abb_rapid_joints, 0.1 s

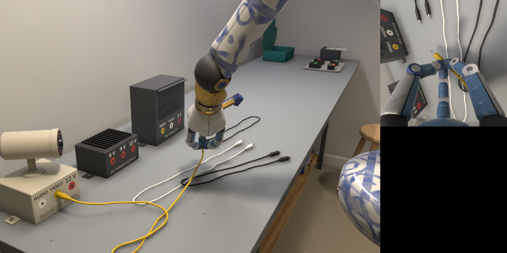R joints -29 39 -16 110 -45 31 -68, 559 4 79, 30 -45 -84, -47 70 -54, 0, tips 0 -5 145, 6 3 146, -7 3 146. Torso joints 539. Base. Camera 187 771 455, 44 -82 -36, -88 -47 1
MoveAbsJ [-28.5,38.9,-16.2,109.5,-45.3,30.6,-68.2], vmax, fine, tool0;
g_MoveTo 0.0;
Set_thumb [0.0,-5.3,145.0];
Set_index [5.8,3.2,146.2];
Set_middle [-7.1,3.5,145.7];
Set_torso [539.0];
Set_base [0.0,0.0,0.0];

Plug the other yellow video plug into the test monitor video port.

MoveAbsJ [-26.7,37.7,-18.5,113.2,-53.5,20.6,-72.7], vmax, fine, tool0;
g_MoveTo 24.7;
Set_thumb [0.0,14.3,131.9];
Set_index [-21.6,-12.1,123.7];
Set_middle [18.9,-10.7,124.2];
